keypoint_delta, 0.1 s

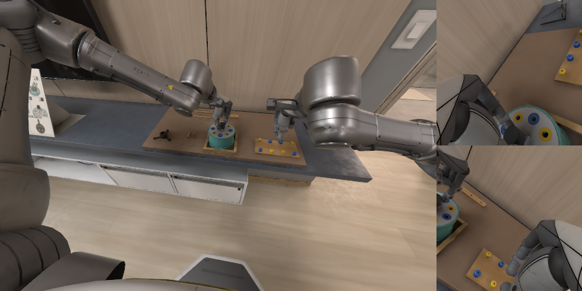R 190 312 357, 0 100 0, 15 0 99, 3, tips 17 37 122, 18 65 124, 7 47 80, -11 43 71. L 14 365 483, -3 100 -1, -63 -3 -77, 10, tips 16 -32 134, 16 -68 136, 7 -48 73, -11 -44 64. Base. Head 9 45. Camera 480, 0 71 70, 100 0 0

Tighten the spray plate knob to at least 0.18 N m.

R500500500500500504499500496i500499500m500500500r500500500 L498500500504500512500499488t501489497i502514496m500500497r500499497 B500500500
